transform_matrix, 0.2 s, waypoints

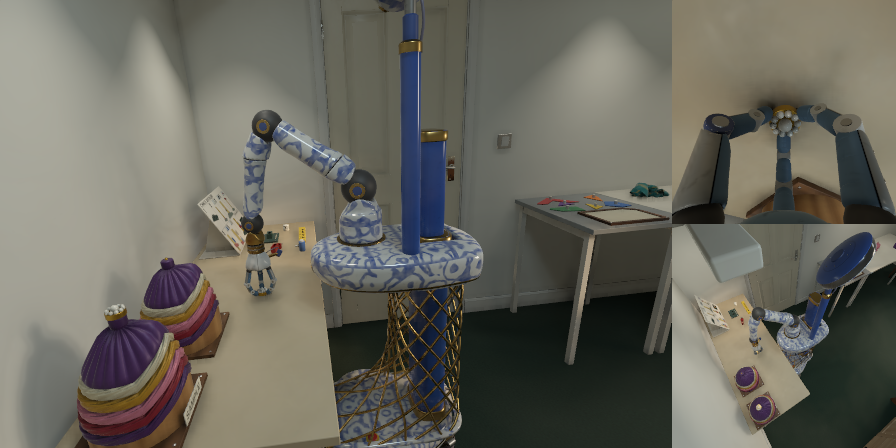R 416 -84 23, 0 1 -100, -12 99 0, 32, tips 0 -23 146, 22 13 146, -21 11 146. Base. Camera 225 1066 610, -8 -95 -30, -99 10 -7
matrix: -0.993 -0.120 0.003 0.416 -0.120 0.993 0.005 -0.084 -0.003 0.005 -1.000 0.023; gripper: 0.032; thumb: 0.000 -0.023 0.146; index: 0.022 0.013 0.146; middle: -0.021 0.011 0.146
base: 0.000 0.000 0.000

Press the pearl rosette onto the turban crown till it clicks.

matrix: -0.993 -0.121 0.002 0.420 -0.121 0.993 0.006 -0.080 -0.002 0.005 -1.000 0.053; gripper: 0.017; thumb: 0.000 -0.010 0.141; index: 0.005 0.003 0.138; middle: -0.006 0.003 0.138
